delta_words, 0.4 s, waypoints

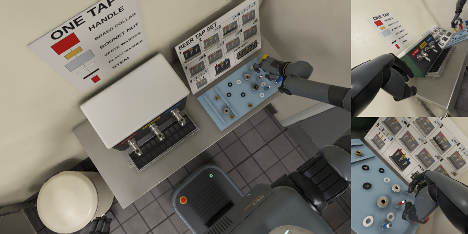R 403 1226 443, 0 100 1, -71 0 70, 12, tips 18 26 107, 26 66 109, 6 44 75, -13 40 67. L -259 1130 -200, 6 84 53, -6 54 -84, 22, tips 17 -27 123, 25 -66 124, 6 -66 125, -14 -66 121. Base. Camera 2107, 0 98 19, 100 0 0

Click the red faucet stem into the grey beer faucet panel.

R right 2 down 42 away 4 tipaway 0 close 1t500500500i500500499m500500500r500500500 L right 0 open 1t500501500i500500500m500500500r500500500 B500500500
